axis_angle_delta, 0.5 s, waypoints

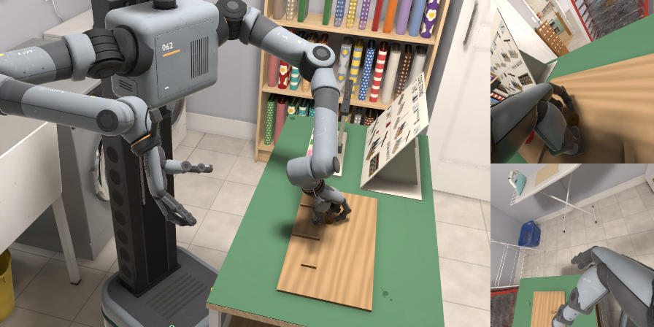R 457 -287 292, 63 62 -45, 26 -72 -64, 96, tips 17 -13 122, 29 106 123, 6 107 125, -18 107 121. L 549 152 7, -1 1 -100, -40 -92 0, 20, tips 18 -21 107, 26 -72 109, 6 -44 75, -13 -40 67. Base. Camera 1055 -880 916, -53 66 -54, 76 65 4

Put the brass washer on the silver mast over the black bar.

right position: 0.0 0.0 0.0; index: 0.0 0.0 0.0; middle: 0.0 0.0 0.0; ring: 0.0 0.0 0.0
left position: 0.0 0.0 0.0; rotation: -0.47 0.87 -0.16 0.1; gripper: 1.2; thumb: 0.0 -0.3 0.0; index: -0.1 1.0 0.0; middle: 0.0 0.0 0.0; ring: 0.0 0.0 -0.1
base: 0.0 0.0 0.0
